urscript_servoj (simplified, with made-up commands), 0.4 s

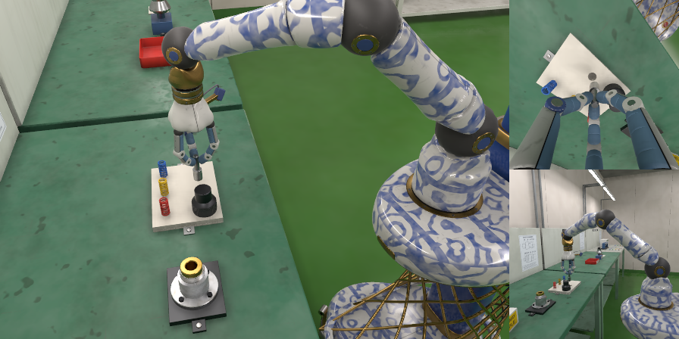R joints 6 41 -35 76 23 70 -132, 543 -249 963, 0 0 -100, 0 100 0, 7, tips 0 -10 146, 10 6 146, -10 6 145. Torso joints 498. Camera 728 509 1559, -30 -71 -63, -92 40 -1
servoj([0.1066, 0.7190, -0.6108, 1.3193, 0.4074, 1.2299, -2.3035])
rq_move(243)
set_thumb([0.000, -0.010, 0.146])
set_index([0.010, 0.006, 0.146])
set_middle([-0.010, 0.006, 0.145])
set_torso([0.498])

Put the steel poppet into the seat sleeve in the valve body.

servoj([-0.0497, 0.6691, -0.6543, 1.2408, 0.3923, 1.3591, -2.1547])
rq_move(255)
set_thumb([0.000, 0.002, 0.140])
set_index([-0.005, -0.003, 0.137])
set_middle([0.004, -0.002, 0.137])
